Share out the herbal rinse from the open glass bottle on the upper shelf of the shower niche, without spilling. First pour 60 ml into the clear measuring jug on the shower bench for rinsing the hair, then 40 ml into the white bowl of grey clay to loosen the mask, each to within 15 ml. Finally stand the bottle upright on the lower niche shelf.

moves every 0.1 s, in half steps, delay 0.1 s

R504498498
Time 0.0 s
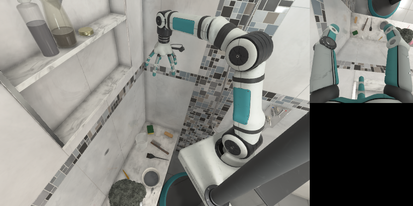C547 R509626440500600500409500459158t500410647i585472647m553573647r447573647l415472647e567557357

Ri502499499l498499499
Ri510497495l490497495
Ri519494489l481494489
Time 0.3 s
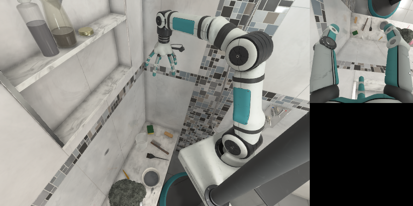C547 R509626440500600500409500459158t500410647i587472646m553573647r447573647l413472646e567557357

Ri518494489l482494489
Ri516495489l484495489
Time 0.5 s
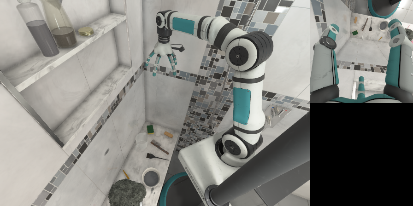C547 R509626440500600500409500459158t500410647i598468640m553573647r447573647l402468640e567557357

Ri511496491l489496491
Ri507498494l493498494
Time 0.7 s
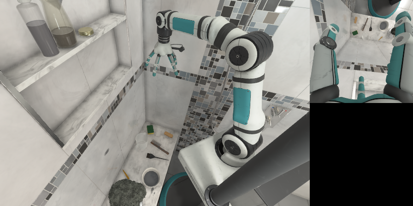C547 R509626440500600500409500459158t500410647i608465634m553573647r447573647l392465634e567557357

hold
hold
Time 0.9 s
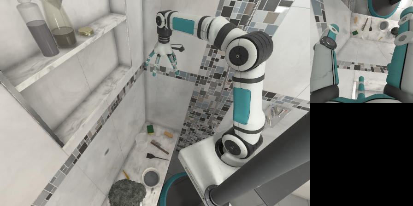C547 R509626440500600500409500459158t500410647i612464630m553573647r447573647l388464630e567557357

R502496498500502502500t500504500m498497500r502497500
R500492496500508504500t500507500m496494500r504494500
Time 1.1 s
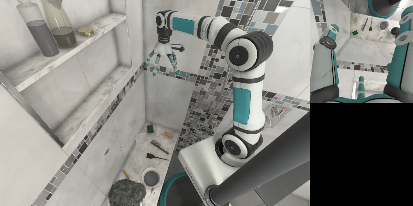C547 R509626440500600500409500459158t500410647i612464629m553573647r447573647l388464629e567557357

R496484490500516508500t500510500m494492500r506492500
R491476482499526512500t500510500m494492500r506492500
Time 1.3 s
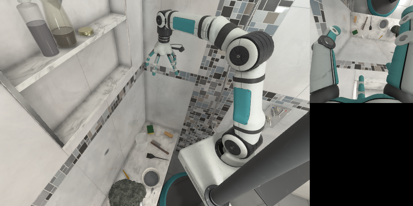C547 R508626440498600500407498463152t500416647i612464629m549568647r451568647l388464629e568556356

R485466477499534516500t500508500m494492500r506492500
R481460473497538520500t500506500m494492500r506492500
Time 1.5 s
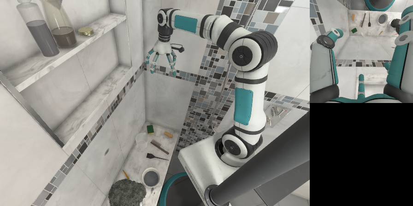C547 R507623438493600500404494473139t500423647i612464629m545563647r455563647l388464629e569556354

R479456471497542522500t500505500m494491500r506491500
R478454469495542522500t500506500m494491500r506491500
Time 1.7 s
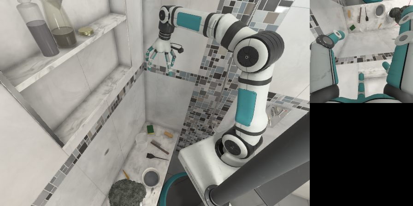C547 R504619435486599501402486488128t500426647i612464629m542558647r458558647l388464629e571554352

R476452467493542524500t500507500m494491500r506491500
R474450465493542524500t500508500m493491500r507491500
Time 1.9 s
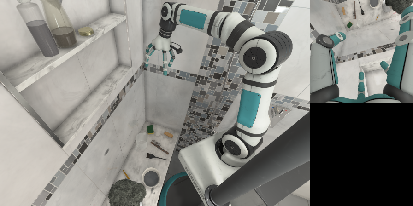C547 R501614431478598502403478504116t500430647i612464629m538552647r462552647l388464629e573553348

R472448465493540524500t500508500m494492500r506492500
R472446463491540524500t500508500m497497500r503497500
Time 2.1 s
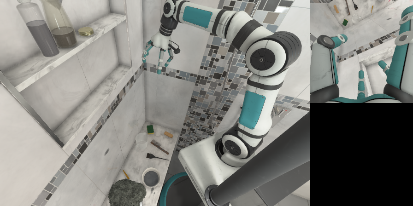C547 R497608428470595504407470520104t500435647i612464629m534547647r466547647l388464629e576552344

R472442461489540527500t500508500m498497500r502497500
R470440457487538527500t500508500
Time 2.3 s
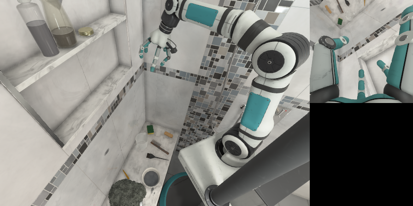C547 R493602424462592506414462535097t500440647i612464629m532545647r468545647l388464629e578551340

R468438458485536529500t500504499i499500501m495493499r505493499l501500501
R466436458483534529500t500501500i501500500m499499500r501499500l499500500
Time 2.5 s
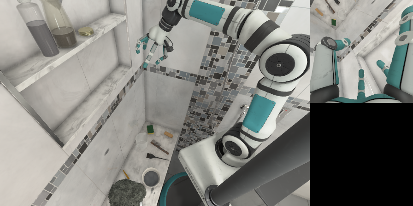C547 R489596420454588507424456549091t500445647i612464629m531543647r469543647l388464629e581550336

R466434456481532529500t500503500m499499500r501499500
R464432454479530531500t500501500m502503500r498503500
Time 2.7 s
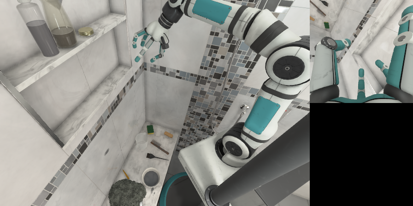C547 R485589415446584508436452561087t500446647i613463629m530541647r470541647l387463629e583549333

R460430452478528533500
R460428452474524533500i501499499l499499499
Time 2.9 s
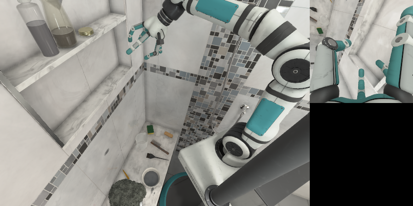C547 R480582410437577509449451571088t500447647i612464630m530542647r470542647l388464630e585549330

R458430454471520531500
R458430454468516532500
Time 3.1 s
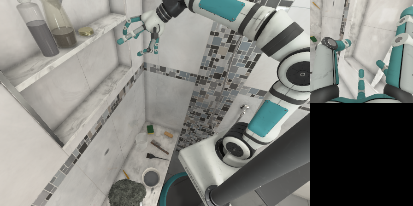C547 R475574405429570507462453580090t500447647i612464630m531543647r469543647l388464630e587549328

R456434454466514532500
R456436456463510530500
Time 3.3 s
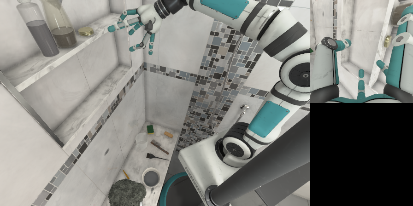C547 R470566400422562503472460587090t500447647i613463629m531543647r469543647l387463629e588549327

R458438458461506528500
R458440462459502526500
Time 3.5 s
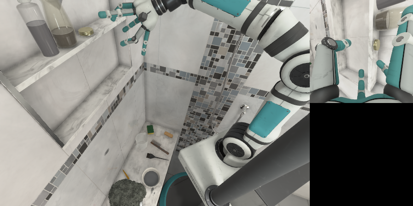C547 R464559395416554498479470593090t500447647i613463629m531543647r469543647l387463629e588549327

R460450466461500524500
R467458472465498520500
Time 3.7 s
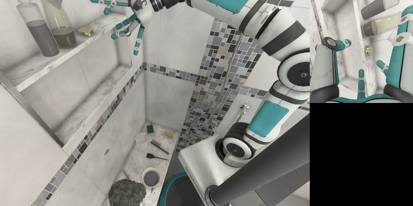C547 R459553390411546491482483597090t500447647i613463629m531543647r469543647l387463629e587549328

R477468479473498515500
R485480487480498509500
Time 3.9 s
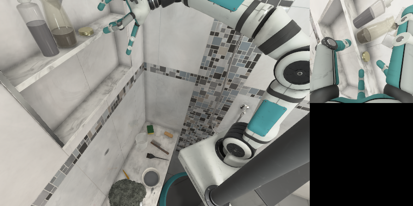C547 R456549388409539486482494598090t500447647i613463629m531543647r469543647l387463629e586549329

R494490492490498504500
hold
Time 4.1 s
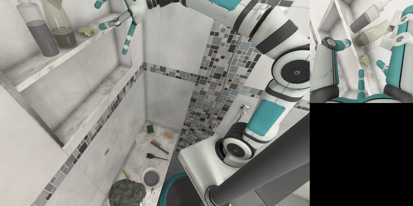C547 R454547386408535483482500598090t500447647i613463629m531543647r469543647l387463629e585549330

hold
hold
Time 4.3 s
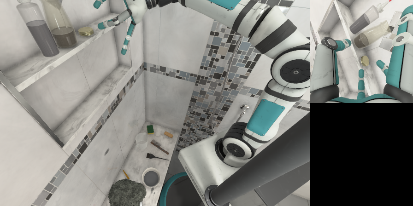C547 R454547386408535482481500598090t500447647i613463629m531543647r469543647l387463629e584549330

hold
R506496500
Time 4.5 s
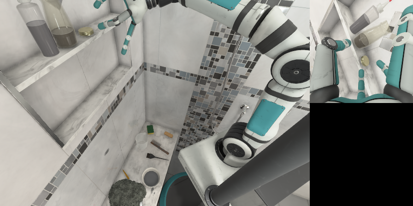C547 R454547386408535483481500598090t500447647i613463629m531543647r469543647l387463629e584549330

R508496500
hold
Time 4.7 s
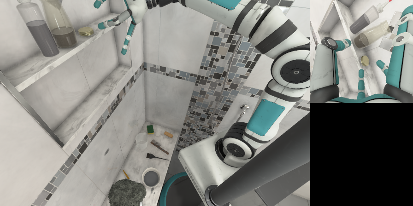C547 R454547386408535483481500598090t500447647i613463629m531543647r469543647l387463629e585549330

hold
hold
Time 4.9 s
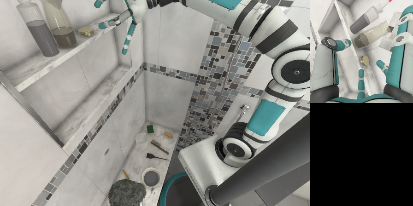C547 R454547386408535483481500598090t500447647i613463629m531543647r469543647l387463629e585549330

R494498496
R480498493500502500500
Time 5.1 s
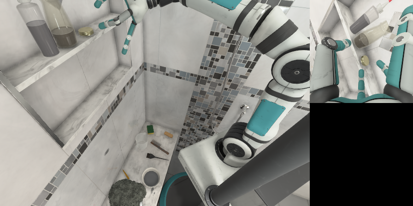C547 R454547386408535483481500598090t500447647i613463629m531543647r469543647l387463629e585549330

R457500490500506498500
R441500487500508498500
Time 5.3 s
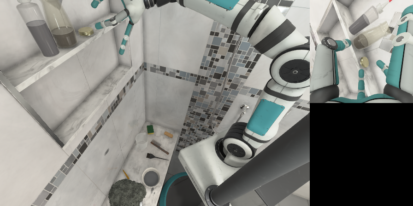C547 R451547385408535484482500598090t500447647i613463629m531543647r469543647l387463629e584549331

R429500487500508498500
R429500489500506498500
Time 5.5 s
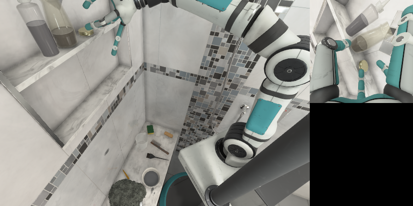C547 R443547384408536486485500599090t500447647i613463629m531543647r469543647l387463629e581550333

R433498489500504500500
R439498491
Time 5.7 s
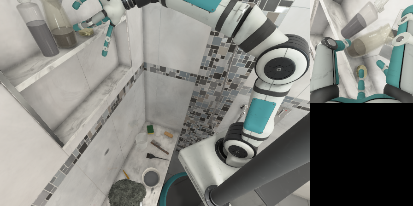C547 R435547383408537488487500599090t500447647i613463629m531543647r469543647l387463629e576550335

R452498492
R464498494
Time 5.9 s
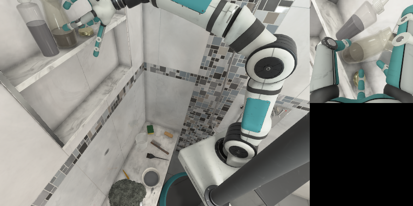C547 R428548382408537489488500599090t500447647i613463629m531543647r469543647l387463629e571551338

R478496495
R488496497
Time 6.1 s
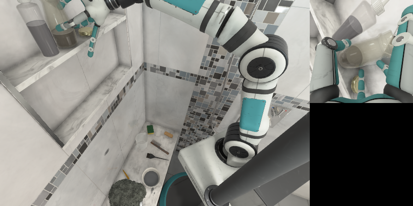C547 R424548382408537489488500599090t500447647i613463629m531543647r469543647l387463629e568552339

hold
R502498498
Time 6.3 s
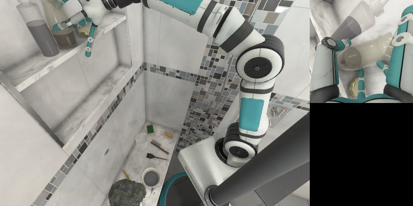C547 R423547382408537489488500599090t500447647i613463629m531543647r469543647l387463629e566553340

Rt500502500m499499500r501499500
Rt500503500m498498500r502498500
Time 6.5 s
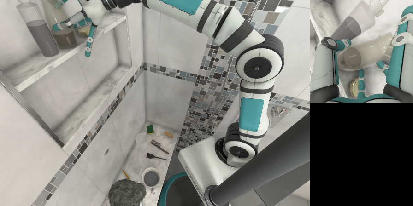C547 R423547382408537489488500599090t500447647i613463629m531543647r469543647l387463629e566553340

Rt500509499i498501502m495493499r505493499l502501502
Rt500501500i500501500m499499500r501499500l500501500
